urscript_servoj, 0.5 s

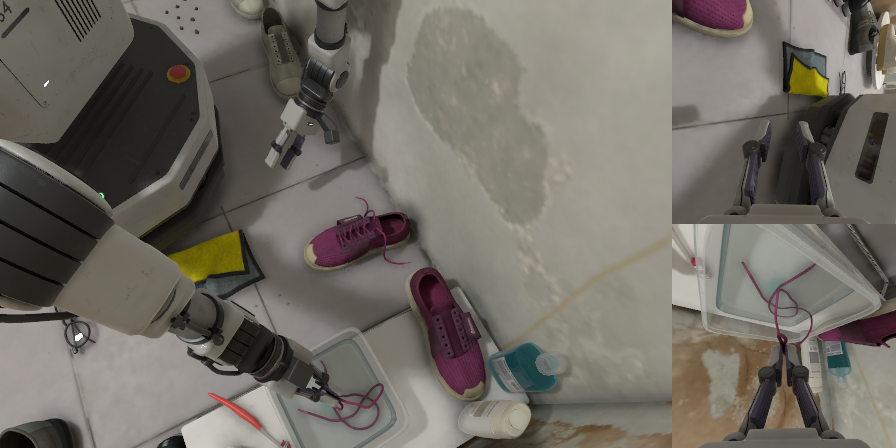R joints 116 10 104 3 36 -6, 669 -328 223, 72 -10 -69, 14 99 1, 4. L joints 106 -3 106 71 -46 -109, 414 90 148, -26 -66 -71, -54 -51 67, 32. Torso joints 30. Camera 648 -360 947, -8 40 -91, 95 32 5
servoj([2.0201, 0.1788, 1.8164, 0.0548, 0.6233, -0.1102]) # right
rq_move(245) # right
servoj([1.8517, -0.0491, 1.8525, 1.2454, -0.7974, -1.8983]) # left
rq_move(169) # left
set_torso([0.030])

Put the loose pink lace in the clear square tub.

servoj([1.9312, 0.1721, 1.7373, 0.0439, 0.5980, -0.0908]) # right
rq_move(255) # right
servoj([1.8512, -0.0487, 1.8520, 1.2447, -0.7982, -1.8981]) # left
